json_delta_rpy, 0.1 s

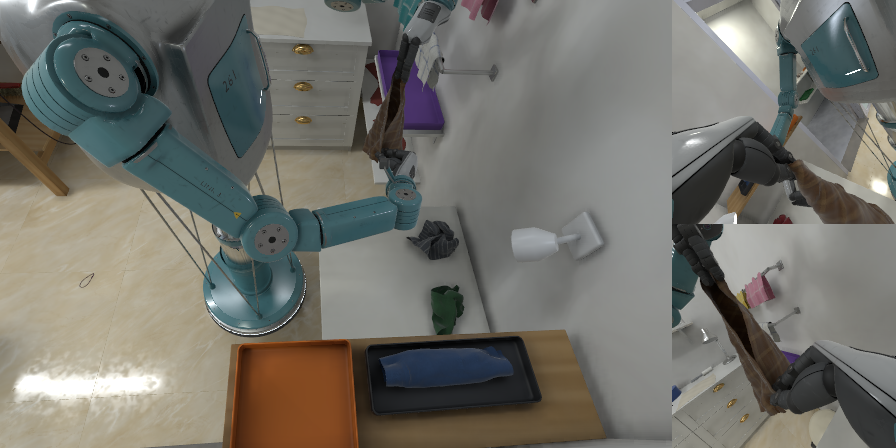R 419 75 429, -62 65 -43, 73 68 -3, 0, tips 14 39 125, 21 48 125, 5 47 126. L 421 145 608, -8 -25 -97, 27 93 -26, 0, tips 12 -42 125, 23 -48 125, 5 -51 126. Base. Camera 357 -536 1079, -2 51 -86, 98 17 8

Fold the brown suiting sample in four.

{"right": {"position": {"x": 2.5, "y": -2.0, "z": 3.0}, "rotation": {"roll": -0.9, "pitch": -1.4, "yaw": -1.0}}, "left": {"position": {"x": 0.0, "y": 2.6, "z": -1.2}, "rotation": {"roll": 0.5, "pitch": -0.1, "yaw": 3.3}}}
